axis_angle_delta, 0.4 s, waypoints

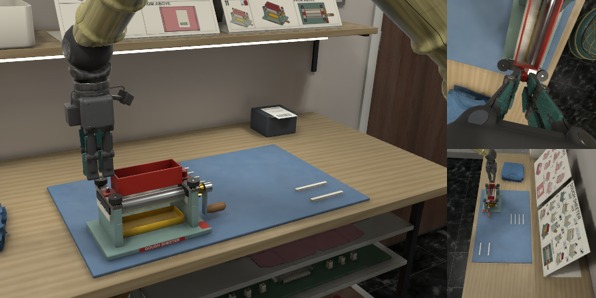R 622 -680 176, -1 0 -100, -21 98 0, 15. Base. Camera 653 220 562, -28 -89 -37, -96 29 3

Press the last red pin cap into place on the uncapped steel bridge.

position: 0.3 0.0 -2.2; rotation: 0.25 -0.52 0.82 1.2; gripper: 0.9
base: 0.0 0.0 0.0
